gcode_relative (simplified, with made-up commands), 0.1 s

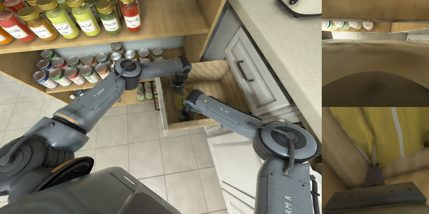R 444 -7 466, -7 -4 -100, 52 -86 0, 2. L 629 151 467, 11 6 -99, 50 -87 0, 3. Base. Head 31 69. Camera 208 29 1184, 31 19 -93, 52 -85 0

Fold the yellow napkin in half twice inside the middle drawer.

T1 G91 G1 X-0.2 Y-0.6 Z5.1 A0.0 B0.0 C0.0 S0.9
T2 G91 G1 X0.1 Y0.0 Z5.1 A0.0 B0.0 C0.0 S6.0
